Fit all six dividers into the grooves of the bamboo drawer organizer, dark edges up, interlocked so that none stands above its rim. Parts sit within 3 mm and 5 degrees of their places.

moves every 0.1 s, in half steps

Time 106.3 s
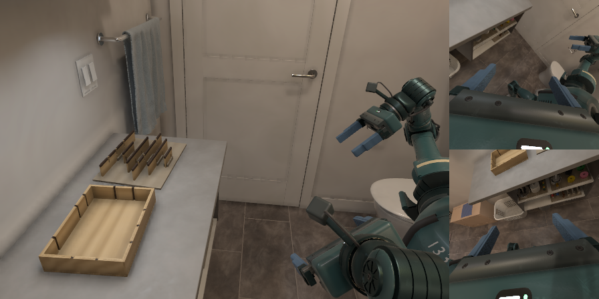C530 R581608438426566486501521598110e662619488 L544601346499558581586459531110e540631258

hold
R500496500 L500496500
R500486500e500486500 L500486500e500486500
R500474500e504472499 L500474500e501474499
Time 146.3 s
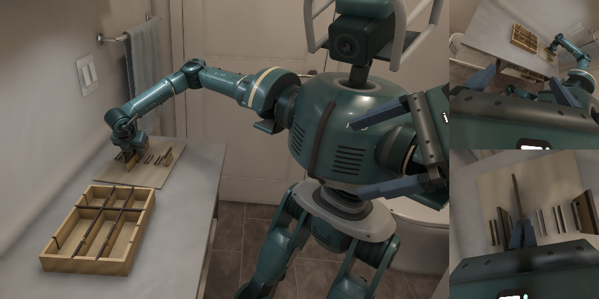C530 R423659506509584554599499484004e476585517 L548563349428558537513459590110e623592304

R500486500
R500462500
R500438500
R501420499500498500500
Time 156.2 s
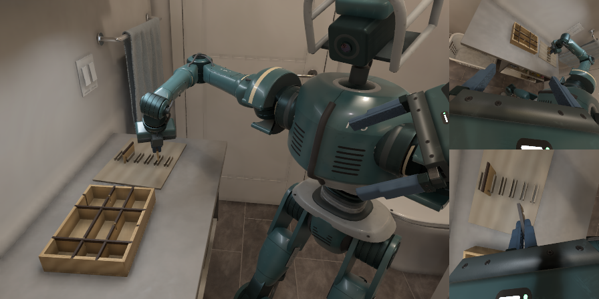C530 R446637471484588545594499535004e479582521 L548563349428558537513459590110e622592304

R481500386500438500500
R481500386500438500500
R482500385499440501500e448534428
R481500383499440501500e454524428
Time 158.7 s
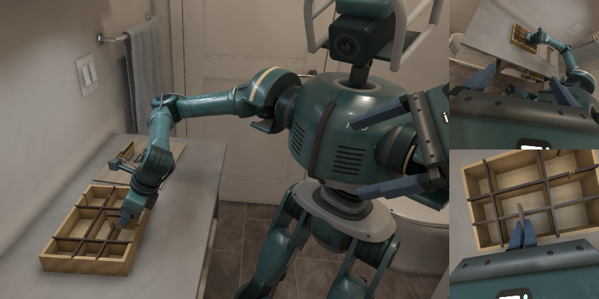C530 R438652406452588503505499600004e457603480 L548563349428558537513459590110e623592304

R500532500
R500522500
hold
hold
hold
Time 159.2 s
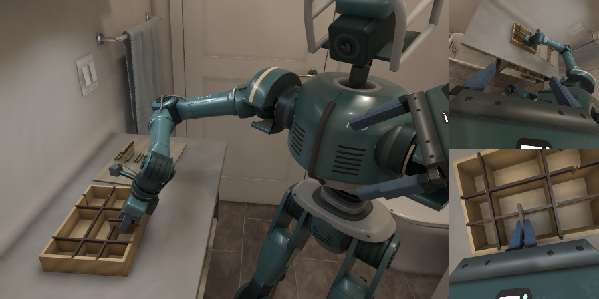C530 R437656406452588503505499600004e457604480 L548563349428558537513459590110e623592304

R499514501499500496500
R497524500500500494500
R497530500500500494500
R497528500
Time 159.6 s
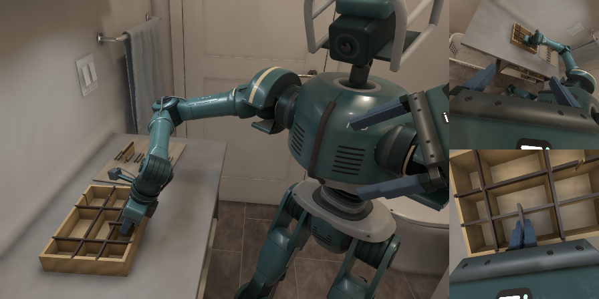C530 R437659406455589503505499600004e458605480 L548563349428558537513459590110e623592304

R499518501
hold
R497512500500500497500
hold
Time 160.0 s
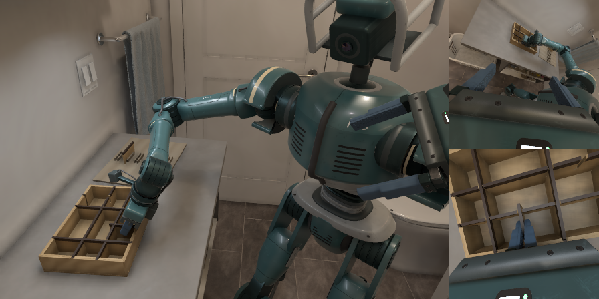C530 R438660406455589503505500600004e458605480 L548563349428558537513459590110e623592304

R497512500500500497517
R497508500
R497494500
R500466500
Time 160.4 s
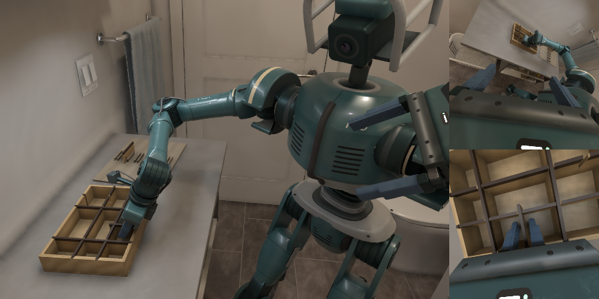C530 R437660406456590503505499600021e458606480 L547563349428558537513459590110e622592304

R498444504500502500500
R495420524500514500500e494462511
R489408552501528501500e498458527
R479426589500544503500
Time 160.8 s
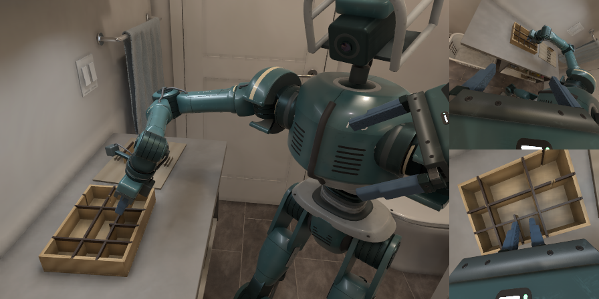C530 R435643413456589509519499598021e457599483 L548563349428558537513459590110e623592304

R474454618500556503500
R471480632501560501500
R469492636501562501500
R469496636503562503500
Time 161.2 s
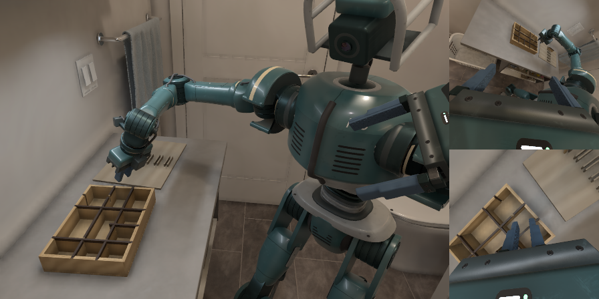C530 R429639441463589528560500580021e462593499 L548563349428558537513459590110e623592304

R471498635504562502500
R472500634503562500500
R472500634501562501500
R472500631501562501500
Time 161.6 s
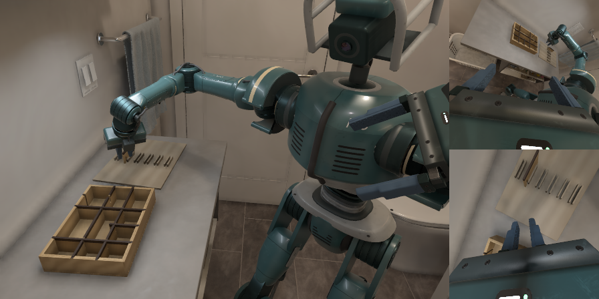C530 R422639471479588543589500545021e470587512 L548563349428558537513459590110e623592304

R474500629503560500500
R474504629503560500500
R474510627503560500500
R475524614503554500500
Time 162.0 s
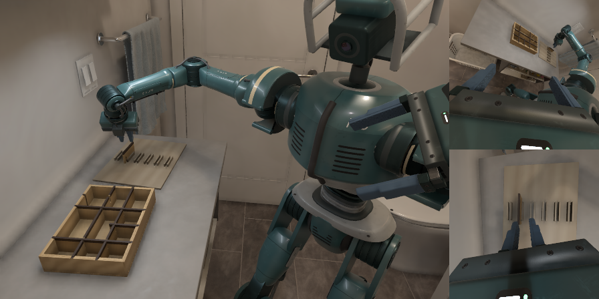C530 R416640498500587550600499501021e475584517 L548563349428558537513459590110e623592304

R480536596503546500500
R485540560501528501500
R492536524501510501500
R498522504
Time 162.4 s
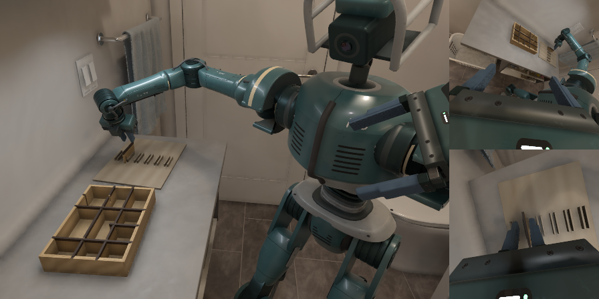C530 R414648510509586550599500484021e475585517 L548563349428558537513459590110e623592304

hold
hold
hold
hold
R500516500
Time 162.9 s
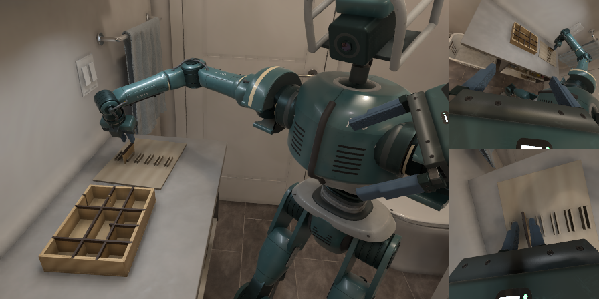C530 R414648509508586551599500484021e475585517 L548563349428558537513459590110e623592304

R499532501
R499540501
R499538501
R500532500
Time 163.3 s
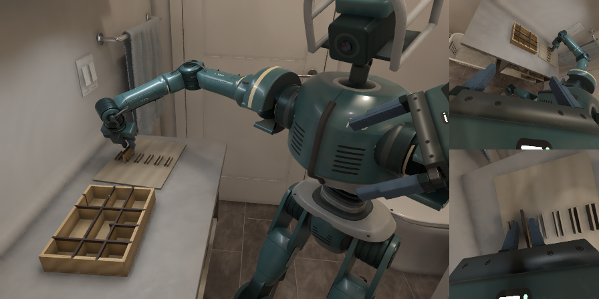C530 R414655510508586551599500484021e474586516 L547563349428558537513459590110e623592304

R499526499
R500514500
R500506500
hold
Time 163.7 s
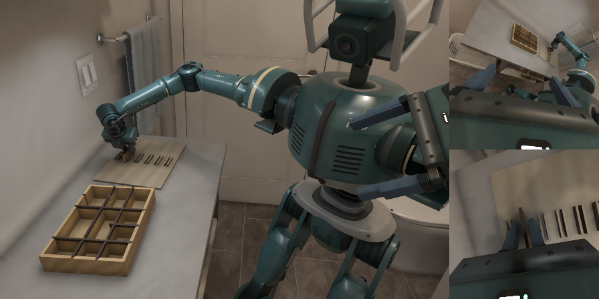C530 R414659510508586550599500484021e473587515 L548563349428558537513459590110e623592304

hold
R500500500501500499479
hold
hold
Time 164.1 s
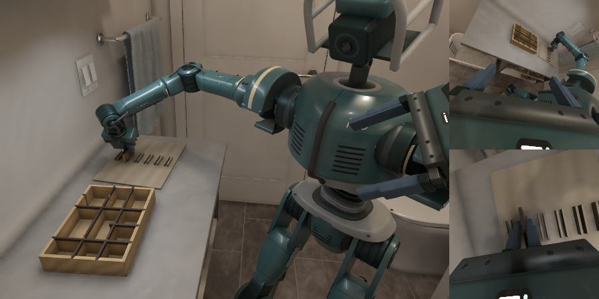C530 R414659510509586551599499484008e473587515 L547563349428558537513459590110e623592304

hold
hold
hold
R500494500
R500474500
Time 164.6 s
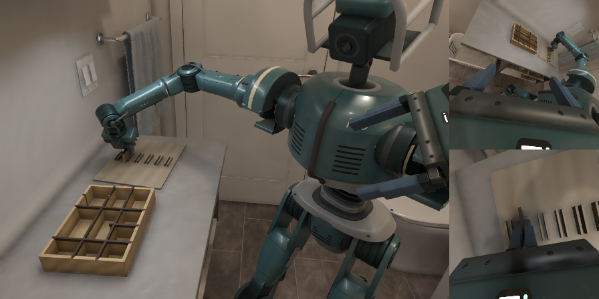C530 R414659510509586551599499484004e473587515 L548563349428558537513459590110e623592304

R501448501
R501426499
R500416489500494500500
R497432459500472500500
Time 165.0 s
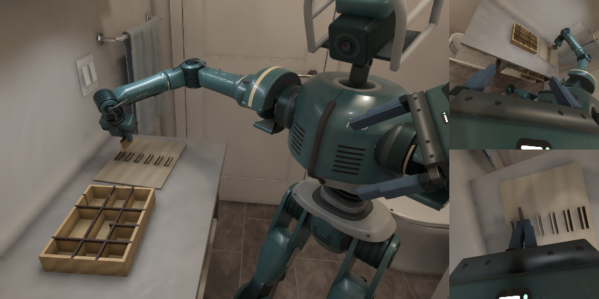C530 R414645509508586551599500486004e475584517 L548563349428558537513459590110e623592304

R494452426500450500500
R490472408500438500500
R489486403500434500500
R487496405500434500500
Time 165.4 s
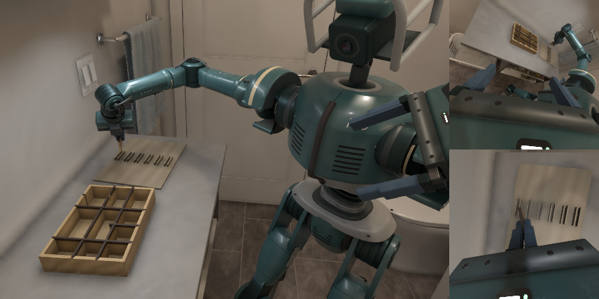C530 R412637491486586549596499528004e474585516 L548563349428558537513459590110e623592304

R489498403500434500500
R489500401499434501500
R490500402499434501500
R492502401499434499500
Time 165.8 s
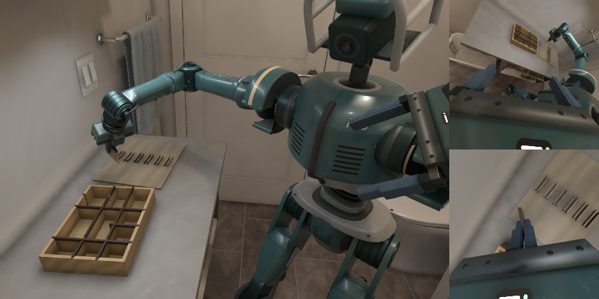C530 R410637470465586537572500570004e471587513 L548563349428558537513459590110e623592304

R493502399499432499500
R492504398500432500500e484506480
R492508401499434501500
R494518404499440501500
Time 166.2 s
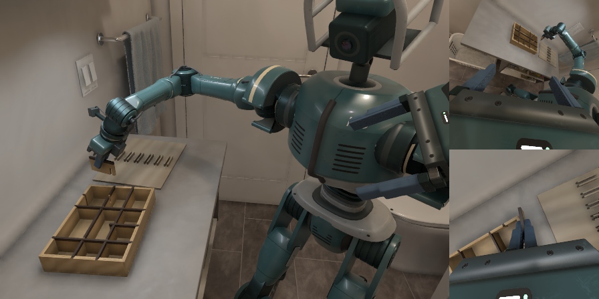C530 R408638448452586515529499596004e468589508 L548563349428558537513459590110e623592304

R497530412500448500500
R497534442500468500500
R499532476499488499500
R499520496
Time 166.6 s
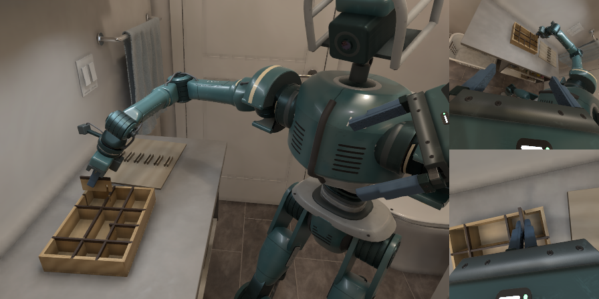C530 R408644435450586503504499600004e465593503 L547563349428558537513459590110e623592304

R500508500500500500500
hold
hold
R500506503
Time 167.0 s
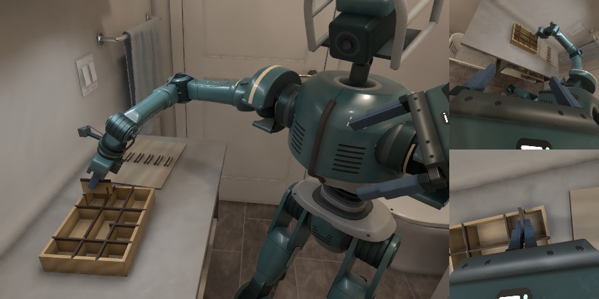C530 R408646435450587502504499600004e465593503 L548563349428558537513459590110e623592304

R499510501
R497512503
R499512501
R499512501
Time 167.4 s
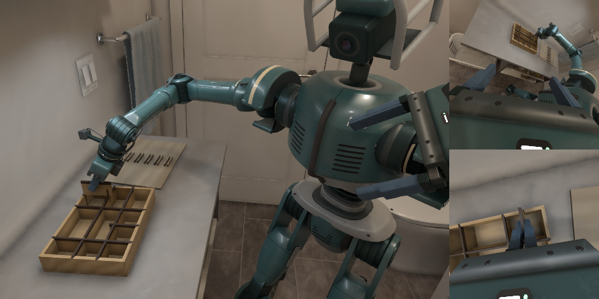C530 R408648435450587503504499600004e465594503 L548563349428558537513459590110e623592304

R500514500
R499522499
R497528500
R497532500
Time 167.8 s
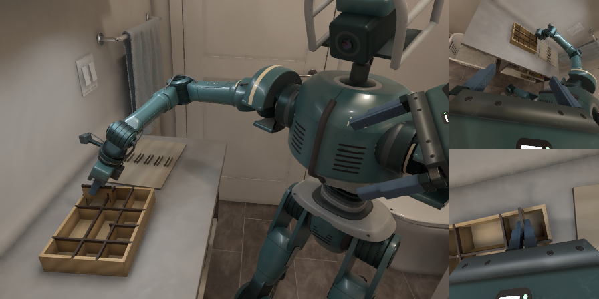C530 R408652435450587503504499600004e465595503 L548563349428558537513459590110e623592304

R499532501e497500497
R500520500
hold
hold
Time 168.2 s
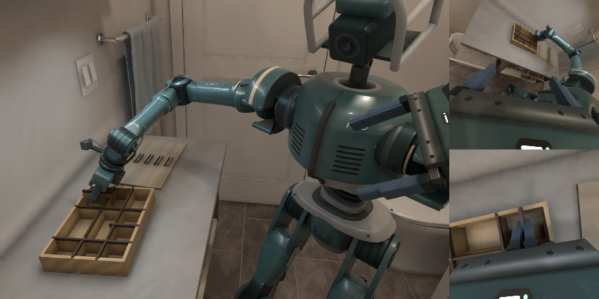C530 R407656435450587502504499600004e465595502 L548563349428558537513459590110e623592304

hold
R500514500501500501500
R500526500501500504500
R500530500500500506500
